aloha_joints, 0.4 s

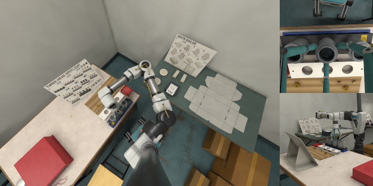R joints 100 31 -90 118 -88 90 -160, 389 -16 102, 0 0 -100, 37 93 0, 53, tips 0 -32 199, 30 16 200, -28 16 199. Torso joints 249. Base. Camera 132 -45 987, 25 -25 -93, -70 -71 0
[1.742, 0.535, -1.564, 2.067, -1.529, 1.579, -2.798, 0.30, 0.000, -0.032, 0.199, 0.030, 0.016, 0.200, -0.028, 0.016, 0.199, 0.249, 0.000, 0.000, 0.000]

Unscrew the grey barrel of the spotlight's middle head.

[1.755, 0.535, -1.578, 2.068, -1.523, 1.566, -2.339, 0.37, 0.000, -0.039, 0.199, 0.035, 0.018, 0.200, -0.033, 0.019, 0.199, 0.249, 0.000, 0.000, 0.000]
